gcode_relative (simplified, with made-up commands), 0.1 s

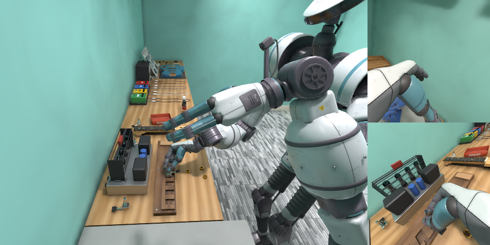R 668 -33 67, 60 45 -66, 42 -88 -22, 0, tips 23 43 153, 25 72 155, 9 55 79. L 660 298 506, 60 -57 -56, -71 -70 -5, 119, tips 21 14 152, 30 -130 154, 6 -130 154. Base. Camera 765 720 738, -19 -85 -49, -98 20 3

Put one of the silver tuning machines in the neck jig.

T1 G91 G1 X-0.9 Y0.2 Z-0.6 A-1.4 B-1.5 C0.0 S0.0
